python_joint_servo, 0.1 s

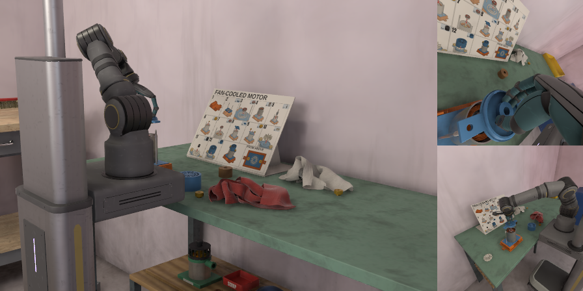R joints -93 39 -47 80 -7 85 108, 345 325 201, -2 -2 -100, 54 -84 0, 22, tips 13 22 104, 20 55 105, 5 58 105. Torso joints 591. Base. Camera -707 -1181 463, 67 72 -20, 73 -68 1
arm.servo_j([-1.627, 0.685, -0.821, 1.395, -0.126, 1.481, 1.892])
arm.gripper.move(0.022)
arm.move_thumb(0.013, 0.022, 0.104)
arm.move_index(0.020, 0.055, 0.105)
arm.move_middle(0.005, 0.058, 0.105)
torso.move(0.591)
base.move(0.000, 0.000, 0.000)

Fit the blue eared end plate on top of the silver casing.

arm.servo_j([-1.597, 0.733, -0.802, 1.379, -0.088, 1.488, 1.912])
arm.gripper.move(0.007)
arm.move_thumb(0.014, 0.039, 0.099)
arm.move_index(0.019, 0.049, 0.104)
arm.move_middle(0.005, 0.048, 0.102)
